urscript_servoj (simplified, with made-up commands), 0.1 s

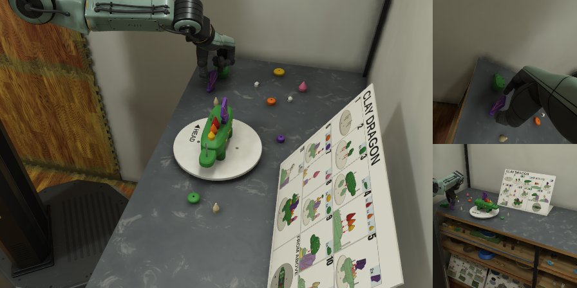R joints 19 7 81 31 -67 -60, 575 -59 60, 0 0 -100, 83 56 0, 30, tips 19 22 148, 20 90 150, 8 52 90, -13 48 80. Torso joints 824. Base. Camera 251 -992 715, 24 68 -69, 94 -34 -1
servoj([0.3402, 0.1269, 1.4096, 0.5455, -1.1747, -1.0535])
rq_move(188)
set_thumb([0.019, 0.022, 0.148])
set_index([0.020, 0.090, 0.150])
set_middle([0.008, 0.052, 0.090])
set_ring([-0.013, 0.048, 0.080])
set_torso([0.824])
set_base([0.000, 0.000, 0.0000])

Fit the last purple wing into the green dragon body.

servoj([0.3400, 0.1258, 1.3921, 0.5498, -1.1556, -1.0654])
rq_move(187)
set_base([0.000, 0.000, 0.0002])
